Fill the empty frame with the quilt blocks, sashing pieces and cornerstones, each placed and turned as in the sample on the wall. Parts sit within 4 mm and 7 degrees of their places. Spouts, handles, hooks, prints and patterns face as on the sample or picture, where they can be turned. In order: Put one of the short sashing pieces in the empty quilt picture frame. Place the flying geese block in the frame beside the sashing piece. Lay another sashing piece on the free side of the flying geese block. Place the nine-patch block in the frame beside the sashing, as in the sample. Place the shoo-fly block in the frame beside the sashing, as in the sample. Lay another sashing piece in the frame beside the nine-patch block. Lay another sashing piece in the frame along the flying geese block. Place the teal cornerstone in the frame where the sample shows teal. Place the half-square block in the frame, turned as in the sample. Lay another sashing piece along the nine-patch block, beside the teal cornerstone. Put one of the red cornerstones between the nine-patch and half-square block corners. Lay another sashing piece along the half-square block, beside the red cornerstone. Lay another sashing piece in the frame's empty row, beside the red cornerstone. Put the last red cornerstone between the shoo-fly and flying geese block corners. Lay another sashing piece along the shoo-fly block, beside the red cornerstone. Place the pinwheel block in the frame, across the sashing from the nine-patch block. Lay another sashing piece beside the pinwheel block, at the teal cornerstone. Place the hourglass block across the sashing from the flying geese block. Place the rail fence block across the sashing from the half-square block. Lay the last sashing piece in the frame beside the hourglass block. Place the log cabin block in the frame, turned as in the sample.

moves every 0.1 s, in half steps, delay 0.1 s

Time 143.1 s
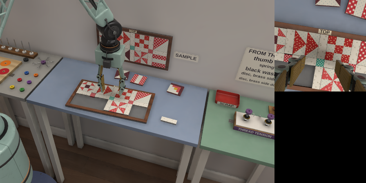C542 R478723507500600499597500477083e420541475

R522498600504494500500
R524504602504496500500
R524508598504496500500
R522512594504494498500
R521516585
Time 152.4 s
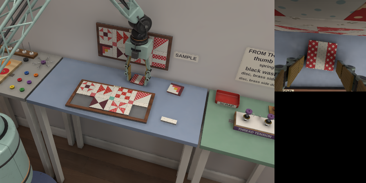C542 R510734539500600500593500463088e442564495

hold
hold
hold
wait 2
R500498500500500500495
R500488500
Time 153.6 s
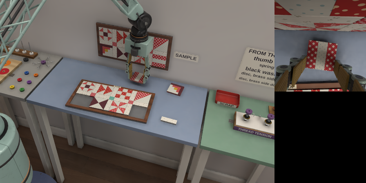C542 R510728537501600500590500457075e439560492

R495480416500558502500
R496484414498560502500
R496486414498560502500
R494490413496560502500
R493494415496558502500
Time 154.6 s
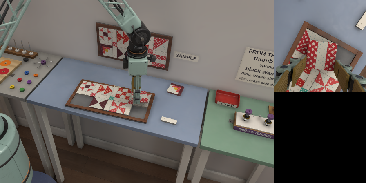C542 R507723493500600502505502400075e435548466

R497512446496538502500
R500514466496524500500
R499510484
R498502496498502500500
hold
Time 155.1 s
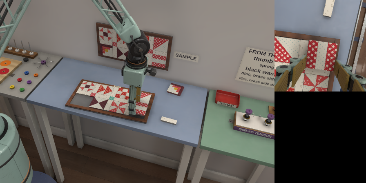C542 R506726480500600501475501403075e437547460

hold
R500516504
R498528504
R498528504
R498514502
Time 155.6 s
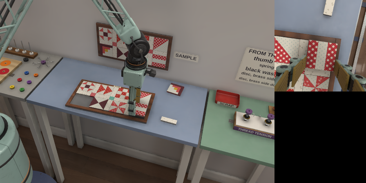C542 R506729481500600500475500403075e439549461

R498508504
R498508506
R498506504
R500504502500500500510
R500502500500500500507
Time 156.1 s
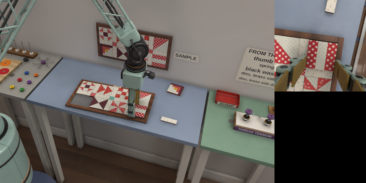C542 R505731482500600500475500403075e440550462

hold
hold
R500498500
R500488500
R502476500500500500460
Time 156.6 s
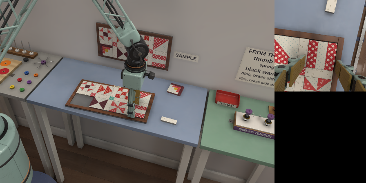C542 R505732482500600500475500403082e440550462

R512470497500500500460
R527472492500502500463
R553478481500504500500
R578482475500504500500
R590490472500504500500
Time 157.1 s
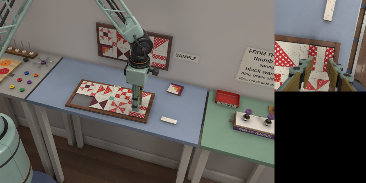C542 R511725480500600500474500404036e439549460

R590494472500504500500
R588500474500504498500
R590504474500506498500
R586510473
R578514475498504496500
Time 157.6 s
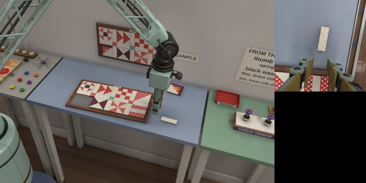C542 R535723473498600501470500405036e452558455

R557520482
R535522490498502496500
R516516495
hold
R500500500500500496500
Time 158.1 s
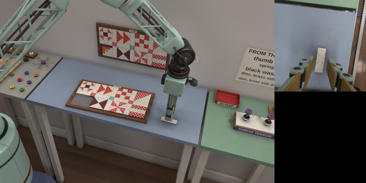C542 R548728469498600500468499405036e461566454

hold
hold
R498520500
R498538500
R500538500
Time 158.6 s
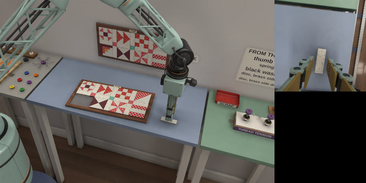C542 R548729469500600500468500405036e461566454

R500520500
R500508500
R500506500500500500484
hold
hold
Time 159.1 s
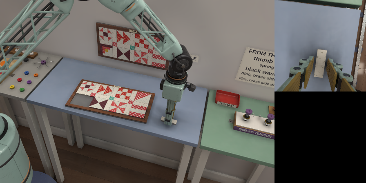C542 R548735469500600500468500405036e464569454

hold
hold
hold
R500498500500500500494
R500486500
R498474500
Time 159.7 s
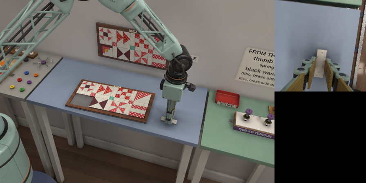C542 R548735469500600500468500405024e464569454

R486468503500494500500
R469470508500484500500
R441472516500472500500
R414474523500460502500
R402476528500454502500
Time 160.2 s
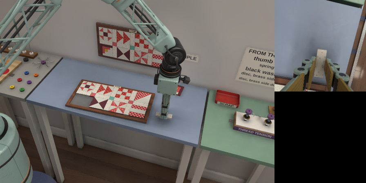C542 R539727471501600500482501402024e456562455

R400480528500454502500
R400484528500454504500
R400486528500452504500
R400488528500452506500
R400492526500454506500
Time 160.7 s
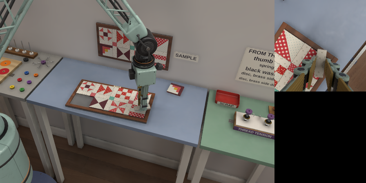C542 R513722478502600500525500403024e439548458

R402494526500454504500
R400496528500452504500
R400498528500452504500
R402500528500454504500
R400502528500454506500
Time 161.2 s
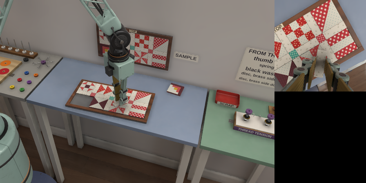C542 R486721485502600500564498423024e423540462

R400504528500452506500
R400508526502452504500
R400508526502454504500
R406510526502456504500
R414512525500460504500
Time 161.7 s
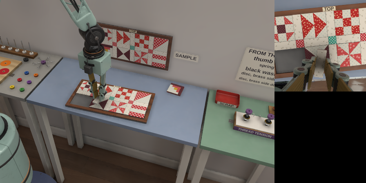C542 R460722492502600500590498456024e410534466

R437514518500470504500
R461516512502480504500
R484512505
R496504502502498504500
hold
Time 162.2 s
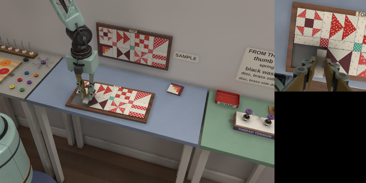C542 R448726495501600500597499475024e406533470

hold
hold
hold
R500514502
R502528504
R504528504
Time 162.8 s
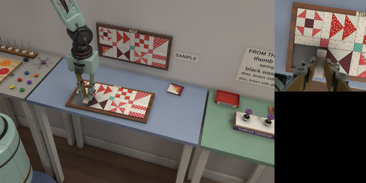C542 R448726496500600500597500475024e407534471

R502514500
R504508502
R506508504
R504506502
R502504500500500500510
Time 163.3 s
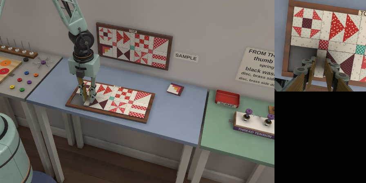C542 R449731497500600500597500475024e412537474

R500502500500500500507
hold
hold
R500500500
R500488500
